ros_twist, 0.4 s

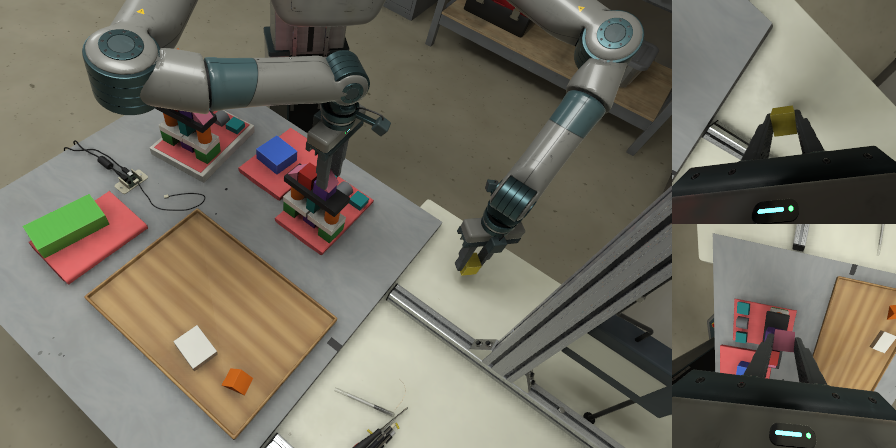R 468 -59 247, -1 0 -100, 67 -74 0, 38. L 632 272 66, 1 0 -100, 5 100 0, 38. Base. Camera 1087 -263 1015, -53 21 -82, 21 97 11

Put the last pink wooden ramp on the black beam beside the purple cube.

right_twist: {linear: {x: 0.000, y: 0.038, z: -0.033}, angular: {x: 0.01, y: 0.00, z: -0.03}}
right_gripper: {position: 0.028}
left_twist: {linear: {x: 0.000, y: 0.001, z: 0.000}, angular: {x: 0.00, y: 0.00, z: 0.00}}
left_gripper: {position: 0.000}
cmd_vel: {linear: {x: 0.000, y: 0.000}, angular: {z: 0.000}}
